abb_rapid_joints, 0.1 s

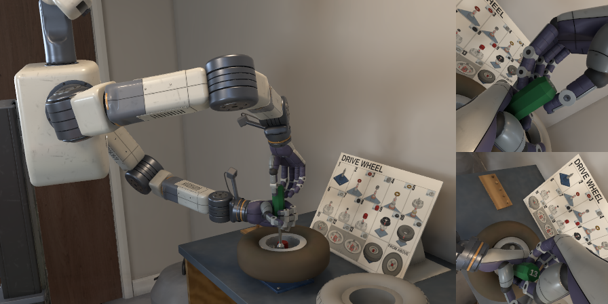R joints 102 30 -116 94 92 -54 25, 554 -99 1107, -27 -21 -94, 74 58 -34, 24, tips 15 29 123, 22 69 126, 4 67 125, -12 61 122, -27 64 109. L joints 31 12 -66 81 119 19 7, 569 -157 1052, 23 -97 -3, -97 -23 6, 10, tips 9 -8 123, 20 -32 83, 5 -33 82, -9 -30 79, -18 -32 71. Torso joints 881. Base. Camera 86 -1429 1562, 24 94 -24, 96 -26 -6
T_ROB_R: MoveAbsJ [101.8,30.2,-116.0,93.8,91.5,-54.0,25.4], vmax, fine, tool0;
T_ROB_R: g_MoveTo 24.2;
T_ROB_R: Set_thumb [14.8,29.0,123.5];
T_ROB_R: Set_index [22.3,69.3,125.8];
T_ROB_R: Set_middle [4.0,67.0,125.0];
T_ROB_R: Set_ring [-12.4,61.2,121.9];
T_ROB_R: Set_little [-27.4,63.7,109.0];
T_ROB_L: MoveAbsJ [30.8,11.6,-66.5,80.7,118.8,19.1,7.0], vmax, fine, tool0;
T_ROB_L: g_MoveTo 9.6;
T_ROB_L: Set_thumb [9.2,-7.7,123.5];
T_ROB_L: Set_index [19.8,-31.8,83.4];
T_ROB_L: Set_middle [5.2,-32.8,82.3];
T_ROB_L: Set_ring [-9.4,-30.4,79.4];
T_ROB_L: Set_little [-17.9,-32.3,70.9];
Set_torso [880.6];
Set_base [0.0,0.0,0.0];

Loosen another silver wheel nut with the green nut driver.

T_ROB_R: MoveAbsJ [97.9,30.5,-110.7,89.7,100.9,-56.9,-11.6], vmax, fine, tool0;
T_ROB_R: g_MoveTo 9.4;
T_ROB_R: Set_thumb [16.8,47.0,117.5];
T_ROB_R: Set_index [20.3,53.4,120.8];
T_ROB_R: Set_middle [4.0,59.0,122.0];
T_ROB_R: Set_ring [-12.4,60.9,121.9];
T_ROB_R: Set_little [-27.0,63.7,109.0];
T_ROB_L: MoveAbsJ [30.9,11.6,-66.6,80.8,119.1,19.3,6.8], vmax, fine, tool0;
T_ROB_L: g_MoveTo 9.9;
T_ROB_L: Set_thumb [9.9,-7.8,123.3];
T_ROB_L: Set_index [19.8,-31.7,83.4];
T_ROB_L: Set_middle [5.1,-32.7,82.3];
T_ROB_L: Set_ring [-9.6,-30.2,78.0];
T_ROB_L: Set_little [-17.4,-32.2,71.3];
Set_base [-0.2,-0.1,0.0];
